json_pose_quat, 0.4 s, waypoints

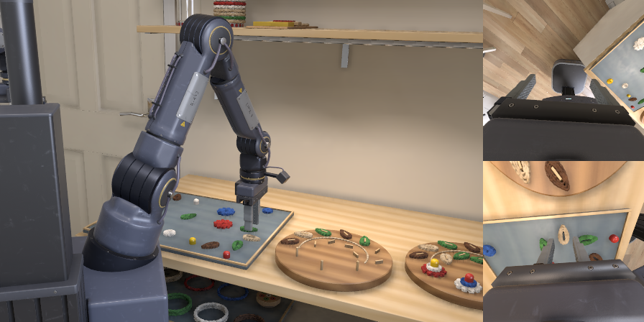R 213 -483 58, 0 0 -100, -81 59 0, 36. L 431 112 291, 0 0 -100, 0 -100 0, 110. Base. Camera -940 -178 582, 93 -22 -28, -23 -97 2
{"right": {"position": [0.213, -0.483, 0.058], "rotation": [0.001, 0.453, -0.891, 0.000], "gripper": 0.036}, "left": {"position": [0.431, 0.112, 0.291], "rotation": [0.001, -1.000, 0.000, 0.001], "gripper": 0.110}, "base": [0.000, 0.000, 0.000]}

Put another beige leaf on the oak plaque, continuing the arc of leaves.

{"right": {"position": [0.214, -0.481, 0.025], "rotation": [0.001, 0.449, -0.893, 0.000]}, "left": {"rotation": [0.000, -1.000, 0.000, 0.000]}}
